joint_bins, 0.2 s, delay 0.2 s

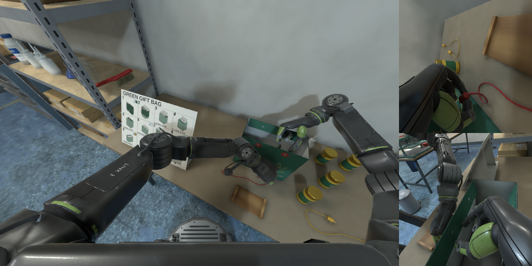R joints 48 55 -37 66 117 -109 -39, 394 -341 973, -65 28 -71, 39 92 0, 15, tips 15 26 124, 15 68 126, 6 44 74, -10 40 66, -21 40 60. L joints 65 -13 -98 66 97 -37 -87, 342 -291 831, 33 -42 -85, 79 61 0, 2, tips 19 -34 106, 19 -58 109, 6 -44 66, -10 -41 59, -21 -41 53. Torso joints 447. Base. Head 0 50. Camera 100 -4 1411, 64 0 -77, 0 -100 0

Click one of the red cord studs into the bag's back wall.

128 128 128 128 128 128 128 39 128 128 128 128 128 128 128 128 128 128 128 128 128 128 128 127 127 129 126 128 126 126 1 128 128 128 128 128 128 128 128 128 128 128 128 128 128 128 127 128 128 128 128 128
